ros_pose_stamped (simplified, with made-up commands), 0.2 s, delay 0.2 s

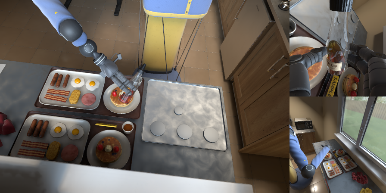R 613 -256 170, 31 69 -65, 75 24 62, 52, tips 0 -39 176, 15 35 178, -15 36 178. Base. Camera 1115 -228 938, -51 6 -86, -1 100 7
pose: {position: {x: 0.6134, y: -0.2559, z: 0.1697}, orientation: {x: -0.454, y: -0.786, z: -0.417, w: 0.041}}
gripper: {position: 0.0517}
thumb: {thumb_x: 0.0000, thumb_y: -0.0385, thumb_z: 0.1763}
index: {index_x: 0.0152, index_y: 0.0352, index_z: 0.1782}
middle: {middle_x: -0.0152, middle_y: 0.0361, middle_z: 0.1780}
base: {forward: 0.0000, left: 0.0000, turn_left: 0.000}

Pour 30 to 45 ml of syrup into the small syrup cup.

pose: {position: {x: 0.5734, y: -0.2735, z: 0.1698}, orientation: {x: -0.399, y: -0.817, z: -0.413, w: 0.051}}
gripper: {position: 0.0371}
thumb: {thumb_x: 0.0000, thumb_y: -0.0172, thumb_z: 0.1704}
index: {index_x: 0.0152, index_y: 0.0178, index_z: 0.1736}
middle: {middle_x: -0.0152, middle_y: 0.0202, middle_z: 0.1742}
base: {forward: 0.0000, left: -0.0001, turn_left: 0.000}
